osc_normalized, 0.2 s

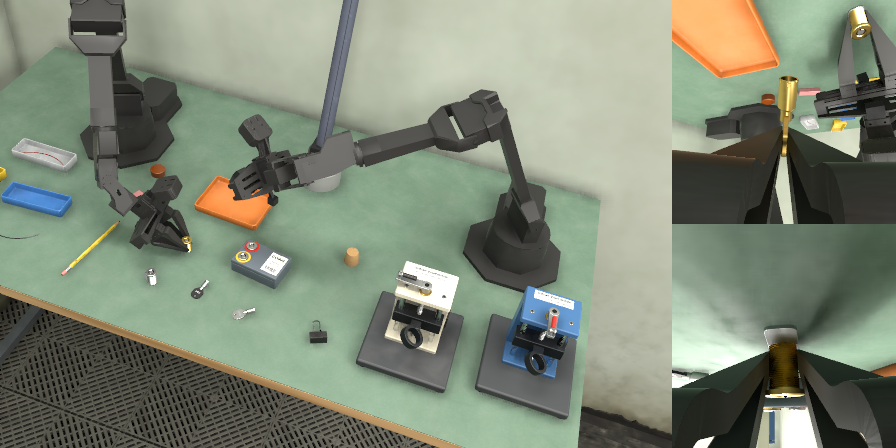R 326 -178 17, -10 74 -67, -99 -15 -2, 17. L 251 -103 159, -22 -77 -60, 93 -34 10, 1. Camera 1203 338 1106, -69 -16 -71, -32 94 9

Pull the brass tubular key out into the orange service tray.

[0.002, 0.002, 0.000, 0.000, 0.000, 0.000, 0.79, -0.092, -0.021, -0.101, 0.190, -0.072, -0.110, 1.00]
